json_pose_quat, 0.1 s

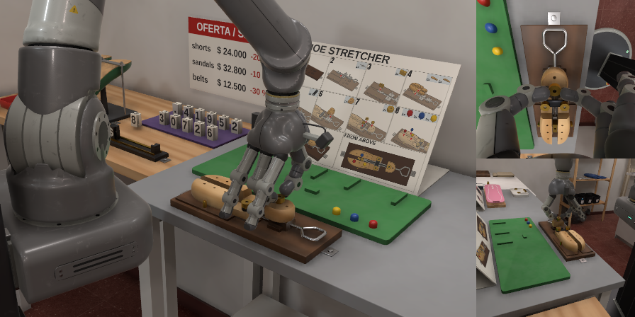R 444 -18 73, 0 0 -100, -98 -21 0, 16, tips 0 -22 158, 30 110 168, 0 18 160, -30 108 169. Camera -159 -745 547, 53 75 -39, 82 -57 1
{"arm": {"position": [0.444, -0.018, 0.073], "rotation": [0.000, -0.777, 0.630, 0.001], "gripper": 0.016, "thumb": [0.000, -0.022, 0.158], "index": [0.030, 0.110, 0.168], "middle": [0.000, 0.018, 0.160], "ring": [-0.030, 0.108, 0.169]}}

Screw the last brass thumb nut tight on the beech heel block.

{"arm": {"position": [0.444, -0.019, 0.072], "rotation": [0.000, -0.899, 0.439, 0.001], "gripper": 0.020, "thumb": [0.000, -0.023, 0.158], "index": [0.030, 0.110, 0.169], "middle": [0.000, 0.020, 0.160]}}
